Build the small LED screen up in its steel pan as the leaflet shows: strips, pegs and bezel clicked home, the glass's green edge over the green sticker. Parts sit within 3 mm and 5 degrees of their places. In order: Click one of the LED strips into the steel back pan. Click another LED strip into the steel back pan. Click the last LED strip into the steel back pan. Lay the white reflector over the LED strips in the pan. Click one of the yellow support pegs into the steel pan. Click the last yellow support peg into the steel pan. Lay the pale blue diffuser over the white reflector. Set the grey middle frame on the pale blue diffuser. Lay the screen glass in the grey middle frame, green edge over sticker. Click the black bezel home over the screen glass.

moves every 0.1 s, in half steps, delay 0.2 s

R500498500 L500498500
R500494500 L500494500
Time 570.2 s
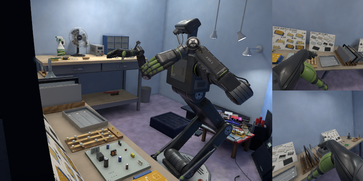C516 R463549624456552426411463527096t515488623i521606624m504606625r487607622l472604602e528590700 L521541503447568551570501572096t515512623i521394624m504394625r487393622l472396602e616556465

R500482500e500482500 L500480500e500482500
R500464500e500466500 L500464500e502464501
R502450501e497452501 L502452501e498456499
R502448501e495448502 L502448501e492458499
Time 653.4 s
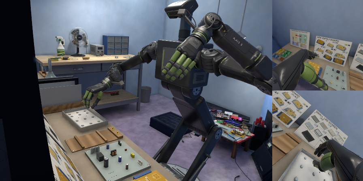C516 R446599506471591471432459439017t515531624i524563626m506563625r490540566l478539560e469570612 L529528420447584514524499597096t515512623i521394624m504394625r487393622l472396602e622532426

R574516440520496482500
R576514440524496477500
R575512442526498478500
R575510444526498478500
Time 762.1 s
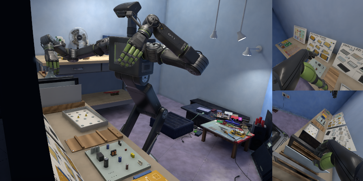C516 R371570576500600500557500418013t515533624i524561626m506561625r490540566l479539560e376553658 L487528468445584500499499600096t515512623i521394624m504394625r487393622l472396602e576533497

hold
R502498501e498482510
Re495464517
Re495456522
Re497462518
Re498462516
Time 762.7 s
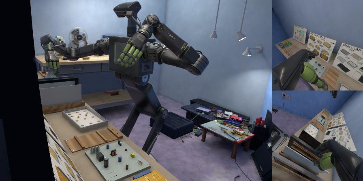C516 R371570576500600500557500418013t515533624i524561626m506561625r490540566l479539560e376549660 L487528468445584500499499600096t515512623i521394624m504394625r487393622l472396602e576532497

Re498464514
Re499468513
Re499472508
Re500478506
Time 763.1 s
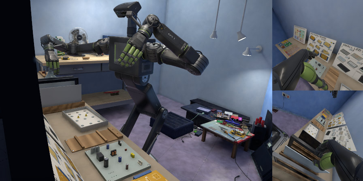C516 R371570576500600500557500418013t515533624i524561626m506561625r490540566l479539560e375541663 L487528468445584500499499600096t515512623i521394624m504394625r487393622l472396602e576533497

hold
hold
hold
hold
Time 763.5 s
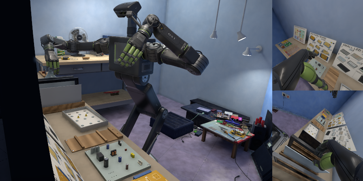C516 R371569576500600500557500418013t515533624i524561626m506561625r490540566l479539560e375536664 L487528468445584500499499600096t515512623i521394624m504394625r487393622l472396602e576532497

R500510504489498491500
R500526506480498485500
R496540509481500488500
R497548507486500492500
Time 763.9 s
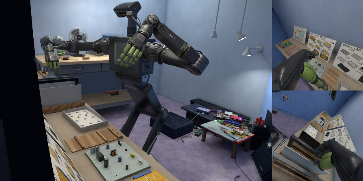C516 R371571576504600495557493418013t515533624i524561626m506561625r490540566l479539560e376537666 L487528468445584500499499600096t515512623i521394624m504394625r487393622l472396602e576532497

R498548504
R502540501
R503530499
R502520501
